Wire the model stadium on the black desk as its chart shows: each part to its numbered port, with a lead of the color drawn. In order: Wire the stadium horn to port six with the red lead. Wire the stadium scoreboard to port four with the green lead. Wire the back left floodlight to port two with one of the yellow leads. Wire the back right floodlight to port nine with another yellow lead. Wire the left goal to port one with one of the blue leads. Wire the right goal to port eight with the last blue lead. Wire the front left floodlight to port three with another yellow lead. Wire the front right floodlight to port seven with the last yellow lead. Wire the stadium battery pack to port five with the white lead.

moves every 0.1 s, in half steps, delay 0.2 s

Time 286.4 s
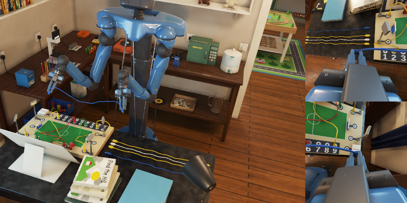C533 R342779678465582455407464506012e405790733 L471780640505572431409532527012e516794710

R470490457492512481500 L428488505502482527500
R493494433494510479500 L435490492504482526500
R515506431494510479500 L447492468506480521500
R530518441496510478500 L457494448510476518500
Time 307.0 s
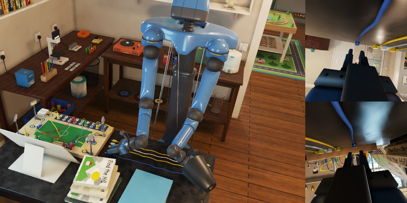C533 R459823587418553521476500403022e512777653 L603823544581553476528500596022e592776628

R496522501 L506520500
R498518501 L504518499
R498512501 L502514499
hold
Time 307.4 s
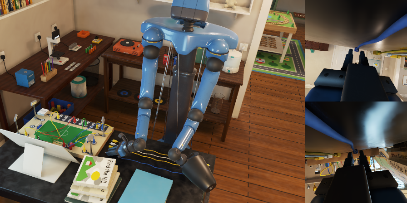C533 R458828587418553522474500403022e512775651 L605828544581553476528500596022e592775626

hold
hold
R500502500500500500478 L500502500500500500478
hold
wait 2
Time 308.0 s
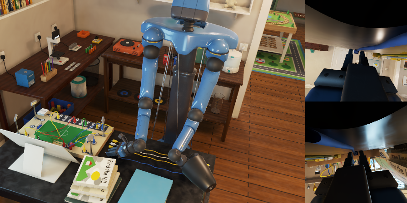C533 R458828587418553522474500403022e512775651 L605828544581553476528500596022e592775626

hold
hold
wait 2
R498498499 L499496498
R498490501 L500488500
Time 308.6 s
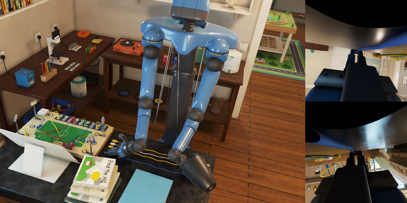C533 R458828587418553522474500403012e512775651 L605828544581553476528500596012e592775626

R501474504495502497500 L500474506497498505500
R508462512488504495500 L500462515493496511500
R516454526477508492500 L498454530485492519500
R523452537467512487500 L496452543479488527500
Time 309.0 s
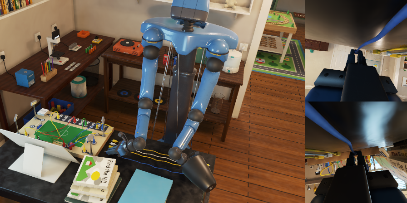C533 R458824588419556520473496404012e512778655 L604823545579556475527504596012e594778630

R527448542460516485500 L496448551475486535500
R528446546458518483500 L496446556472484538500
R529446550455518482500 L497446559472482540500
R529448550455518482500 L497448559472482540500
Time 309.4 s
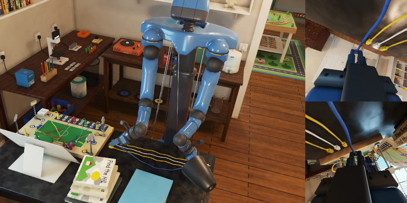C533 R464812597428569510462473412012e513787669 L604812556566569471514527595012e601787643

R528452552455520482500 L497452559472482540500
R527454555457518481500 L499456561472484540500
R527456557454518480500 L502456564472484540500
R528458559453518481500 L503456566470482540500
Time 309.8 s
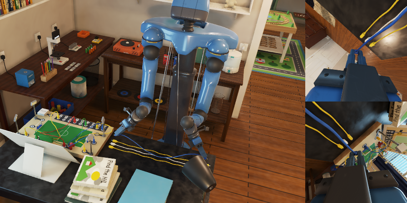C533 R471801608439579493446452431012e513793682 L603801569547579461491548587012e607793654

R528460559455518482500 L503460566470482540500
R525460557457518481500 L502462562474484539500
R519468544466514485500 L502470549480488531500
R512480528478510490500 L501480533487490520500
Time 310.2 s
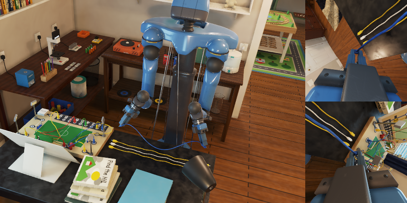C533 R477792621448581472431441458012e515796698 L603792583528581448465559573012e614796668

R506492513488506495500 L500490515493494511500
hold
hold
hold
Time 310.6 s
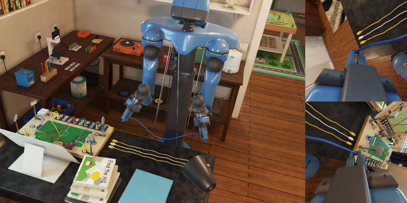C533 R479789625451580465426440468012e515797703 L604789588522580444455560567012e616797673

hold
hold
hold
hold
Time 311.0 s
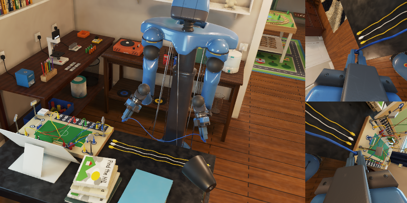C533 R479789625451580465426440468012e515797703 L604789588522580444456560567012e616797673

B499497500
B496489500
B493479501
B490471501
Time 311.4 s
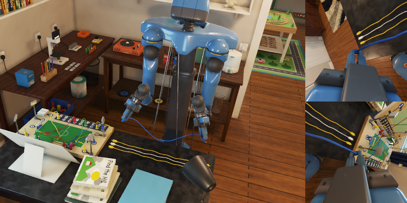C533 R477789625450580466427440468012e514797704 L603790588522580444455559567012e615797674

B488464500
B486458500
B484455501
B484454502
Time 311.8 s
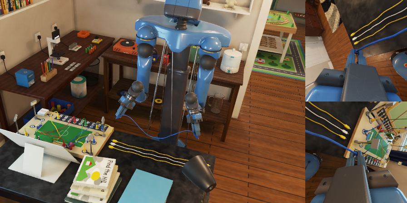C533 R464789635451580465426440468012e500797714 L589789598523580444456560567012e601797684

B484454501
B485456501
B486460501
B488466501
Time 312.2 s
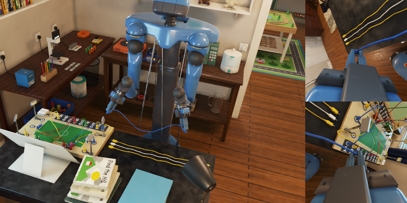C533 R447789647451580465426440468012e483797726 L572789611523580444455560567012e584797696

B491473500
B494481500
B497491500
B499496500
